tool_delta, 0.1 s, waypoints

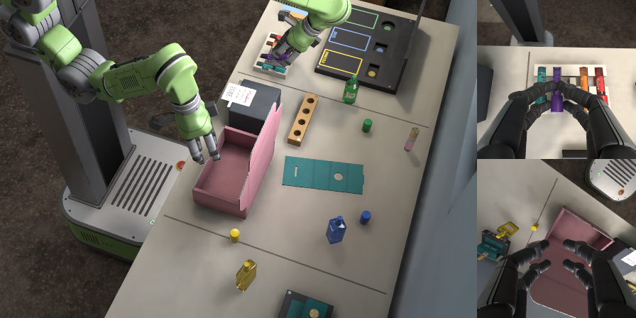R -68 1069 728, 23 97 -9, -17 13 98, 20, tips 18 -18 147, 18 18 147, -18 18 147, -18 -18 147. L 124 1243 1185, -47 86 19, 37 0 93, 0, tips 18 6 146, 18 -7 146, -18 -15 146, -18 18 147. Base. Camera 2094, 0 83 55, 100 0 0

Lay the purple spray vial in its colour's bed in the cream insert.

R500500500500499501499i500500500m500500500r500499500 L500500506501499499500t500498499i500504498m500505498r500495498 B500500500
